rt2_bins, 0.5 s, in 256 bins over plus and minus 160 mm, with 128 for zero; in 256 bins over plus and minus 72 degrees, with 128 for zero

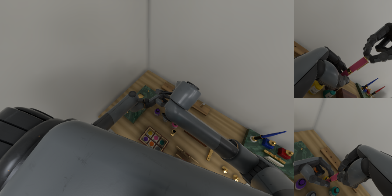R 438 -13 233, 1 1 -100, 100 -4 1, 5, tips 17 36 123, 24 55 124, 6 59 125, -13 41 58. L 440 -12 143, -17 -98 -1, -98 17 -1, 8, tips 17 -34 124, 25 -59 125, 6 -59 124, -14 -42 56. Base. Head 20 60. Camera 113 23 729, 47 17 -87, 34 -94 0

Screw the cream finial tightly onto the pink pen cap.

0 128 128 129 128 128 109 255 127 126 129 128 129 128 128 128 128 128 130 126 128 128 128 128 128 128 255 128 128 128 128 128 128 128 128 128 128 128 128 128 128 128 128 128
